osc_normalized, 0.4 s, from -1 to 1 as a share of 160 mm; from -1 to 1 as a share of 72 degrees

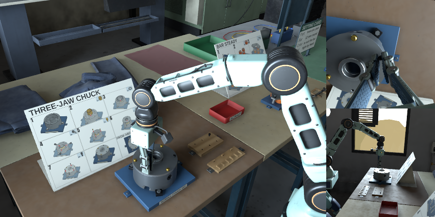R 511 175 126, -1 0 -100, -19 98 0, 8. Camera 69 690 805, 50 -67 -55, -79 -61 3

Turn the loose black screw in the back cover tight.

[0.000, 0.002, -0.001, 0.002, -0.001, -0.693, 1.00]
